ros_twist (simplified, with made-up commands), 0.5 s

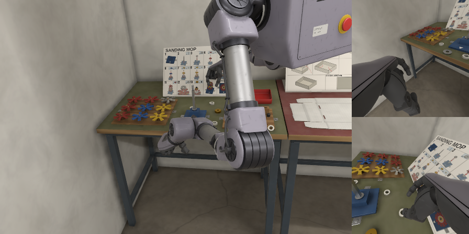R 646 -99 903, -15 33 -93, 94 33 -4, 18, tips 14 24 124, 23 70 125, 5 43 74, -11 40 66, -27 38 59. L 276 309 840, 17 -36 -92, -86 -51 4, 29, tips 16 -16 109, 24 -77 109, 5 -44 74, -11 -40 66, -27 -38 60. Base. Camera -589 661 1494, 81 -34 -47, -43 -90 -10

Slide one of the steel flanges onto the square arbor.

right_twist: {linear: {x: 0.000, y: 0.000, z: 0.000}, angular: {x: 0.00, y: 0.00, z: 0.00}}
right_gripper: {position: 0.018}
right_thumb: {thumb_x: 0.000, thumb_y: 0.000, thumb_z: 0.000}
right_index: {index_x: 0.000, index_y: 0.000, index_z: 0.000}
right_middle: {middle_x: 0.000, middle_y: 0.000, middle_z: 0.000}
right_ring: {ring_x: 0.000, ring_y: 0.000, ring_z: 0.000}
right_little: {little_x: 0.000, little_y: 0.000, little_z: 0.000}
left_twist: {linear: {x: 0.000, y: 0.000, z: 0.000}, angular: {x: 0.00, y: 0.00, z: 0.00}}
left_gripper: {position: 0.029}
left_thumb: {thumb_x: 0.000, thumb_y: 0.000, thumb_z: 0.000}
left_index: {index_x: 0.000, index_y: 0.000, index_z: 0.000}
left_middle: {middle_x: 0.000, middle_y: 0.000, middle_z: 0.000}
left_ring: {ring_x: 0.000, ring_y: 0.000, ring_z: 0.000}
left_little: {little_x: 0.000, little_y: 0.000, little_z: 0.000}
cmd_vel: {linear: {x: 0.108, y: 0.065}, angular: {z: -0.590}}
